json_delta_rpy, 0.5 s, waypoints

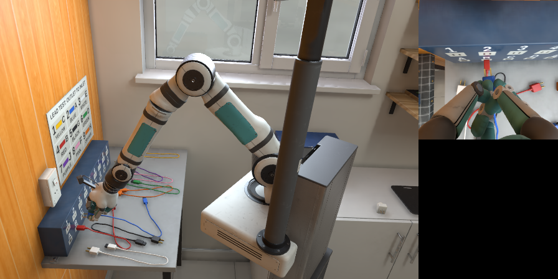R 583 312 110, 47 28 -84, -21 -89 -42, 18, tips 0 24 109, -22 9 82, 14 11 145, 5 -8 128, -14 -5 144. Base. Camera -285 825 944, 51 -71 -48, -80 -60 5

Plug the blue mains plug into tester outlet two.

{"arm": {"position": {"x": 11.6, "y": -31.5, "z": 0.8}, "rotation": {"roll": -2.2, "pitch": 4.2, "yaw": -2.8}, "grip": 0.09, "thumb": {"thumb_x": 0.0, "thumb_y": 4.4, "thumb_z": -8.6}, "index": {"index_x": 2.9, "index_y": -2.4, "index_z": 12.0}, "middle": {"middle_x": -15.4, "middle_y": -11.2, "middle_z": -10.2}, "ring": {"ring_x": 4.5, "ring_y": -4.0, "ring_z": -6.5}, "little": {"little_x": 18.0, "little_y": 8.5, "little_z": -13.1}}, "base": {"forward": 0.1, "left": -0.1, "turn_left": 0.0}}
